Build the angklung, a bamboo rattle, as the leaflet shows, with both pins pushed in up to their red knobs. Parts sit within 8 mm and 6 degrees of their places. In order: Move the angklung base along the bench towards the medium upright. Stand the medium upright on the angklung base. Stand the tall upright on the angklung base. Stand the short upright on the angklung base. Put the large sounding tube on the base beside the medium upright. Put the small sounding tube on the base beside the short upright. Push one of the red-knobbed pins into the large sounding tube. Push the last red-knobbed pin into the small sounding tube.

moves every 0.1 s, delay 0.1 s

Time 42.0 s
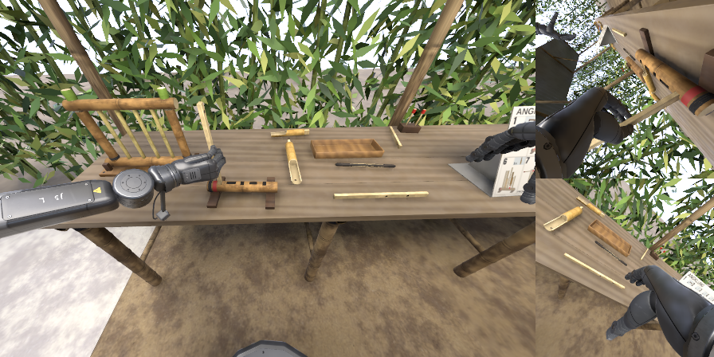C542 R607557313499600500507500600096t515488623i521606624m504606625r487607622l472604602e628527216 L453581360508517598401495509008t515468624i521445626m504445625r487446621l473448609e369547267

hold
L500500499
L500501499500499500500t501489497l500499500
L500504499
L500506499
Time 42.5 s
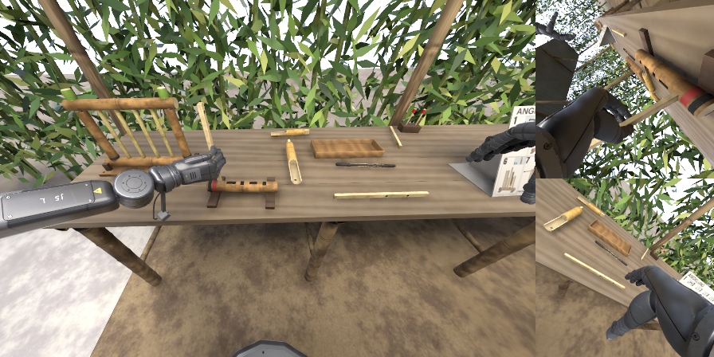C542 R607557313499600500507500600096t515488623i521606624m504606625r487607622l472604602e628527216 L453581360508517598400495509008t515468624i521445626m504445625r487446621l473448609e369547267

L499508500499500499500
L499508500
L499505499
L500503499t500492498i500506498m500501500r500501500
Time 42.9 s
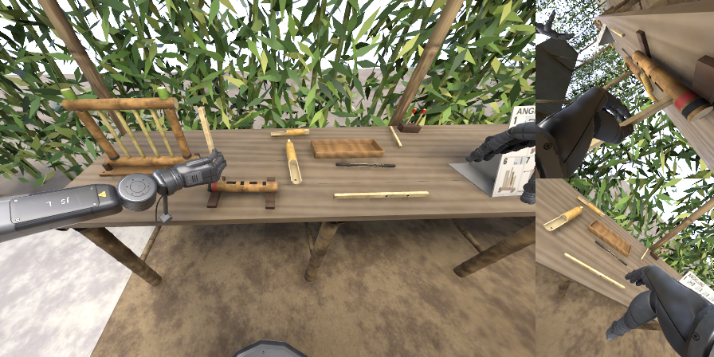C542 R607557313499600500507500600096t515488623i521606624m504606625r487607622l472604602e628527216 L453584360507518598400496508008t515468624i521445626m504445625r487446621l473447609e369549267

L500501499500499500500t500497499i500502499
Lt500501500i500499500m500499500r500499500
L499500499500500500500t501501500i500499500l500498500
Lt501501500i500498500m500498500r500497500l500497500
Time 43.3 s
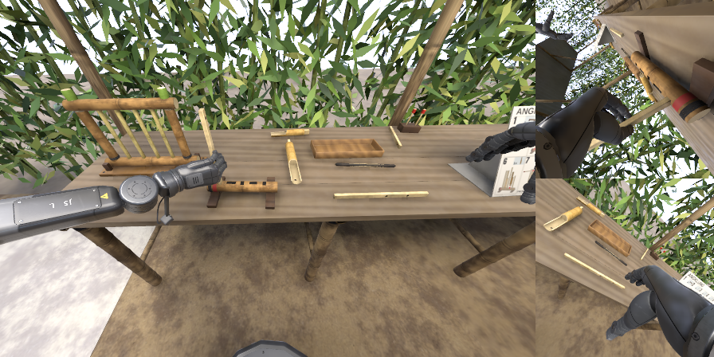C542 R607557313499600500507500600096t515488623i521606624m504606625r487607622l472604602e628527216 L453585360507517598400496507010t515469625i521444626m504444626r487445621l473447609e369549268

L499499500t501502500i500497500m500497500r500497500l500497500
Lt500505500i500493500m500493500r500492500l500493500
Lt500509500i500487500m500488500r500487500l499485501
Lt500508500i500488499m500488500r500487500l499488501
